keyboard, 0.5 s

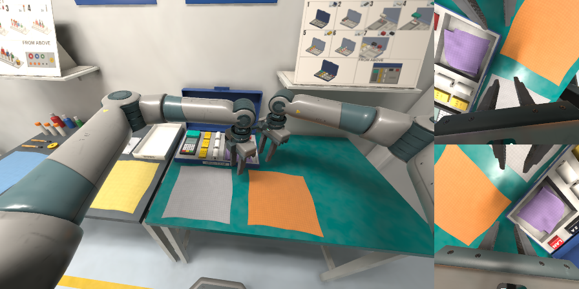R 214 469 478, -1 100 4, -46 -4 89, 42. L 80 470 405, 2 100 5, 46 4 -89, 42. Base. Head 6 40. Camera 550, 0 65 76, 100 0 0

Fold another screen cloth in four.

R> d26 f4 s20 k1 q16 L> d40 f4 s69 k1 q16
